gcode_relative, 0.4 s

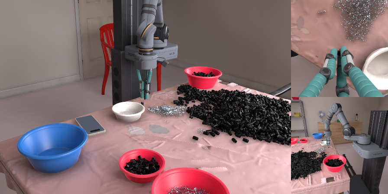R 403 -332 771, 1 0 -100, 99 -12 1, 10. Base. Camera 1308 -1152 1259, -69 62 -38, 67 74 2

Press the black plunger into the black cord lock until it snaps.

G91 G1 X3.2 Y24.2 Z-22.9 A0.0 B0.0 C0.0 S0.0
